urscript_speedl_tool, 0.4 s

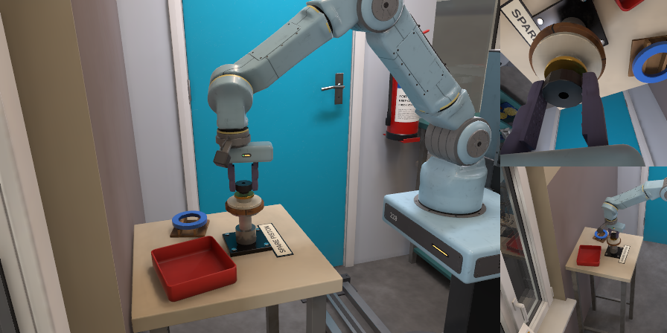R -42 303 783, 0 100 0, -100 0 -3, 34. Camera 442, -1 32 95, 100 4 0

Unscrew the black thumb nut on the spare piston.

speedl(in_tool([0.031, -0.015, -0.001, 0.01, 0.02, -2.25]), a=5)
rq_move(168)
